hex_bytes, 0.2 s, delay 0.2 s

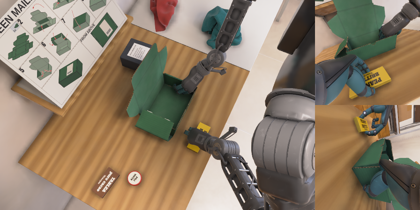R 58 1117 609, -54 79 27, -46 -1 -89, 4, tips 16 38 123, 19 56 124, 5 57 123, -12 57 121. L 127 1120 374, 10 96 25, 88 3 -47, 46, tips 15 -16 125, 23 -77 125, 6 -77 126, -10 -43 55. Base. Camera 1138, -4 91 42, 100 4 0

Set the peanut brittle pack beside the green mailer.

800800800800800800FFF80080080080080080080080080080080080080080080080080080074A7F98CB81080277480880079F814800800800800800800
